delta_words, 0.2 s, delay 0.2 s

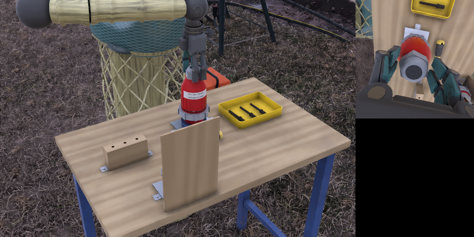R 43 689 1354, 0 100 1, 38 1 -93, 68. Base. Camera 913, -1 54 84, 100 2 0

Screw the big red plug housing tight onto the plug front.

R left 1 away 2 ccw 47 B500500500
